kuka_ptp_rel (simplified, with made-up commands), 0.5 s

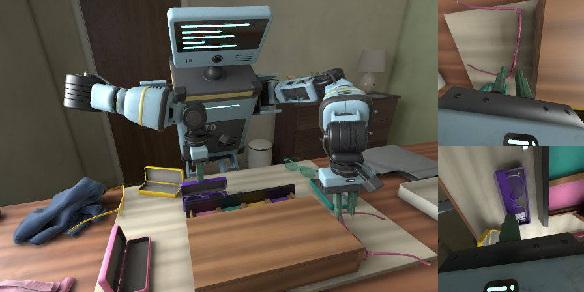R joints 144 34 -110 121 -77 75 -8, 419 -126 906, -1 0 -100, 100 -2 -1, 0. L joints 136 19 -119 61 -74 80 19, 658 214 886, 3 15 -99, -31 -94 -15, 20. Torso joints 352. Base. Camera 1038 -188 1277, -90 19 -39, 22 97 -5

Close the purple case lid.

R: PTP_REL {A1 -0.40, A2 -1.38, A3 -1.35, A4 -5.52, A5 0.47, A6 -0.54, A7 -4.46}
L: PTP_REL {A1 0.37, A2 0.17, A3 0.05, A4 0.40, A5 0.00, A6 0.11, A7 0.19}
SET_torso({t1 -1.6})
